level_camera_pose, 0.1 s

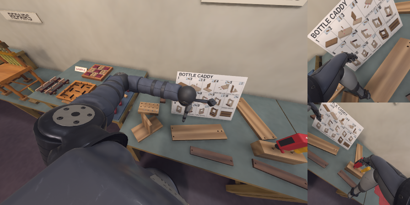R 546 331 13, 0 100 0, 20 0 98, 96, tips 15 -12 123, 21 106 124, 4 106 125, -13 107 122, -28 104 102. L 186 505 338, 2 98 -18, -36 -16 -92, 96, tips 15 18 120, 21 -111 121, 4 -112 122, -12 -112 119, -28 -110 99. Base. Head 40 51. Camera 647, 0 77 63, 100 0 0
R636583253500600500520500598096t500500500i500500500m500500500r500500500l500500500 L546626335502598482464484408096t500500500i500500500m500500500r500500500l500500500 B500500500 E500500

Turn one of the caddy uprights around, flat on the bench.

L555634328504599488478489403096t500499500i500500501l499499499 E499500
